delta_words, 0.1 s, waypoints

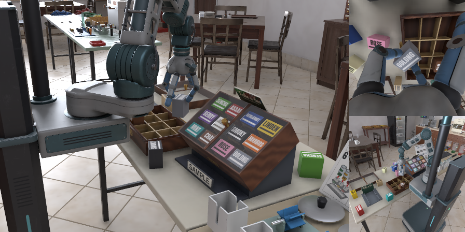R 27 435 1297, 0 100 2, -93 -1 37, 39, tips 0 -28 158, 126 0 136, 0 29 158, -126 0 136. Base. Camera 594, 0 37 93, 100 -1 0

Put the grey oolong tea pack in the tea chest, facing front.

R left 75 up 2 near 83 tipnear 1 ccw 34 close 14t500506498i500500500m500491497r500500500 B500500500
